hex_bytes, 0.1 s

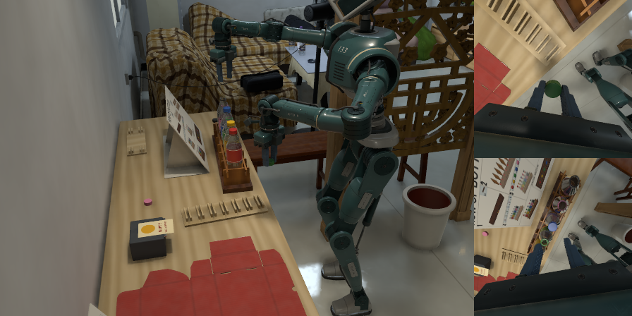R -74 590 1772, 1 100 0, 68 -1 73, 42. L 83 768 1371, 0 100 0, 71 0 70, 30. Base. Camera 971, -2 48 88, 100 4 0

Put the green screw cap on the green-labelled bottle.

8008008008008008009D37F188677D7F97F8609FE8800800800
